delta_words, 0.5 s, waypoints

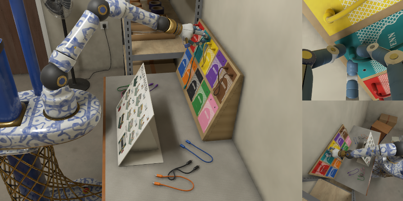R 271 632 1470, 89 39 23, -41 49 77, 18, tips 0 -20 146, 14 8 145, -14 7 145. Base. Camera 963, 0 57 82, 100 1 0

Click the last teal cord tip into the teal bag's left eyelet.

R left 39 up 18 near 12 tipaway 3 cw 1 tipleft 2 open 58t500473501i526516501m473517501 B500500500
